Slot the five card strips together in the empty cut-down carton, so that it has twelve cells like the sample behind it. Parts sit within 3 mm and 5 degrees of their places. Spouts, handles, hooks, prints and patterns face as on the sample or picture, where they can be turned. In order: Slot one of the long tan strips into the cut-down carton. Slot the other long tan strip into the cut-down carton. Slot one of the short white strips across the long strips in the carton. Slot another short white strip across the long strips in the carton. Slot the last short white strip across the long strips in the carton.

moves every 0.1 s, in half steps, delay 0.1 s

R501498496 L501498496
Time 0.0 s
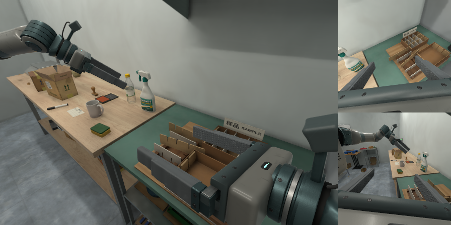C531 R497550307431517571573520566128e505610234 L451552398572564528540496408128e321521401

hold
L506494499500500498500
L514490504501500494500
R498500498 L525484508500498488500
L537478512500498484500
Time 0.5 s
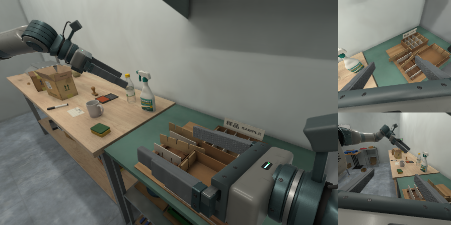C531 R497550307431517571573520566128e505610234 L452552399573562528540496408128e322521401

L547470513501498480500
L558464517500498476500
L566458518501498470500e532510513
L574452517499500465500e536512514
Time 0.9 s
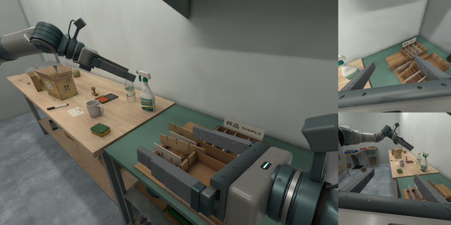C531 R497550307431517571573520566128e505610234 L460547402579553529540490409128e325522403

L580446516499502464500e538514516
L585444511500506462500e542520516
L588442505500508460500e546524517
L587442499500512458500e552528514
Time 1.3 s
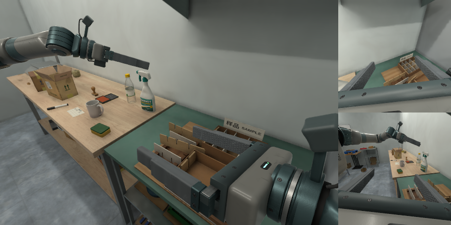C531 R497550307431517571573520566128e505610234 L474538405589536528536482408128e331525405

L589444489500516458500e554530514
L586450477502520460500e556530515
L584458464502526462500e559536513
L580468451503530466500e561538511
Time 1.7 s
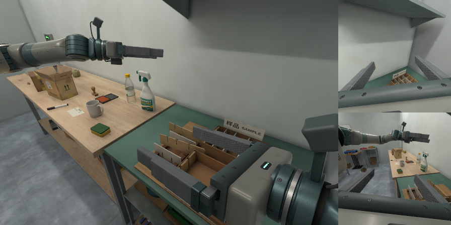C531 R497551307431517571573520566128e505610234 L490529404597513519521475405128e340529408

L576484439503534470500e568542508
L572500426504538476500e570542507
L565518417507542483500e568542504
L556534409510544489500e566540502
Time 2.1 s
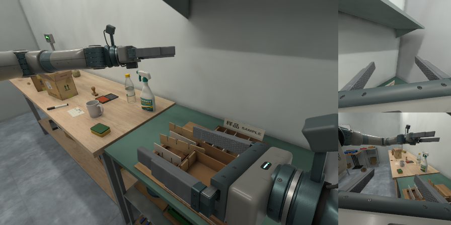C531 R497550307431517571573520566128e505610234 L503527394600496498497475403128e351535410

L546546408513546494500
L538560409518546501500e563538497
L531570418521544507500e557534497
L523582427526540514500e555528496
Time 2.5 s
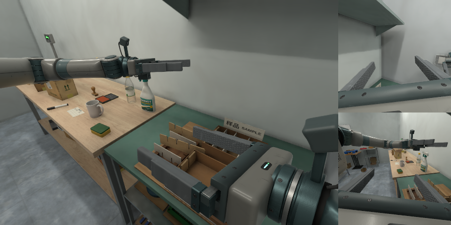C531 R497551307431517571573520566128e505610234 L511535379596494471471483406128e361542410

L516594438530536519500e552528494
L509606451533532523500e550524493
L505616466532528529500e548522493
L503626482531524535500e548520493
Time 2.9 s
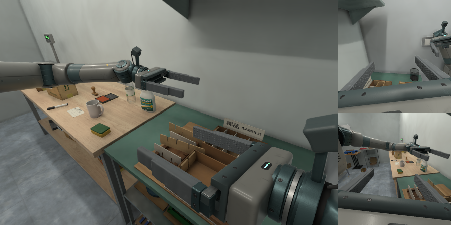C531 R497550307431517571573520566128e505610234 L515552369587511452452494412128e370547409

L501630496533518537500e548520491
L496632512532514539500e544518490
L491628521532508539500e542518490
L487622530530504541500e542518490
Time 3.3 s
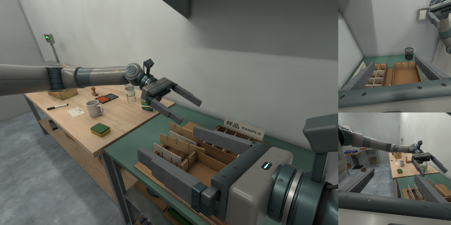C531 R497550307431517571573520566128e505610234 L515574369576538447444499417128e377550408

L486614538529500539500e538516492
L483604544527498538500e536514491
L483594546525496534500e532512491
L481582546523494532500e530512490
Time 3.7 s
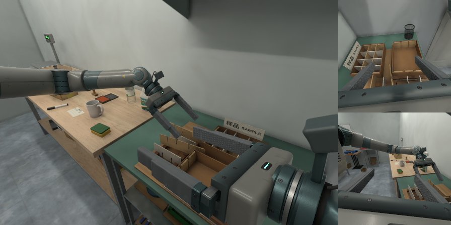C531 R497551307431517571573520566128e505611234 L512594375565561455443499418128e383553406

L482570542520492527500e526510492
L482556540518492525500e521510493
L485544534515492520500e519508493
L488534526512494516500e517506494
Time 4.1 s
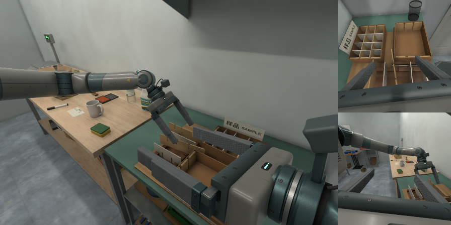C531 R497551307431517571573520566128e505610234 L510606383555576465447499415128e387555405

L491524519508496511500e513504496
L492514511
hold
hold
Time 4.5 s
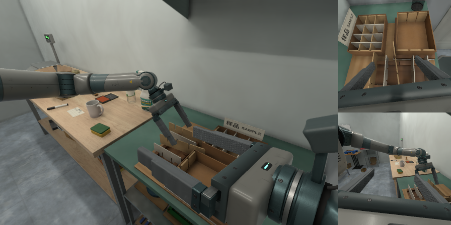C531 R497551307431517571573520566128e505611234 L508610386551581469449500414128e388556404

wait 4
L496496497
hold
hold
L498496498
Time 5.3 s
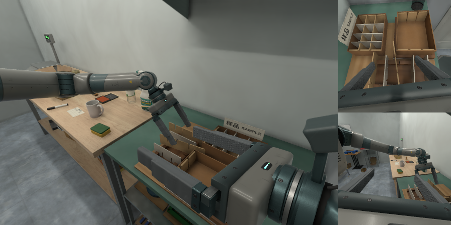C531 R497550307431517571573520566128e505610234 L508610386551581470449500414128e388556404

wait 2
R498500498 L498498498502500500460
R492510499498500502500e497502477 L498504498502500500460
R484524500495500505500e493508450 L499512496500500500460
R472544498492500511500e484514419 L501522496500500500460
